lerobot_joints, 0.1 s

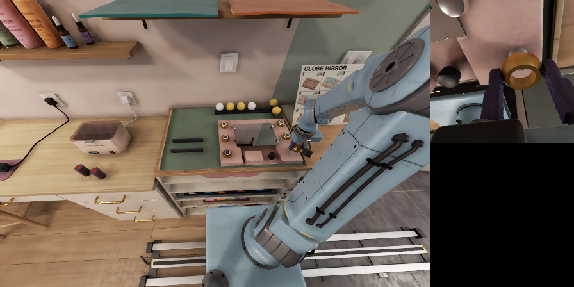R joints 43 13 17 128 -18 46 -35, 376 -169 76, 0 1 -100, 0 -100 -1, 40. Torso joints 436. Base. Camera 15 181 576, 62 -3 -79, -4 -100 0
{"j1.pos": 43.3, "j2.pos": 13.0, "j3.pos": 17.1, "j4.pos": 128.3, "j5.pos": -17.5, "j6.pos": 46.2, "j7.pos": -34.7, "grip.pos": 56, "t1.pos": 435.6, "forward.pos": 0.0, "left.pos": 0.0, "turn_left.pos": 0.0}

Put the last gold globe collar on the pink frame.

{"j1.pos": 43.2, "j2.pos": 13.1, "j3.pos": 17.1, "j4.pos": 128.4, "j5.pos": -17.6, "j6.pos": 46.0, "j7.pos": -34.5, "grip.pos": 2, "t1.pos": 435.6, "forward.pos": 0.0, "left.pos": 0.0, "turn_left.pos": 0.0}
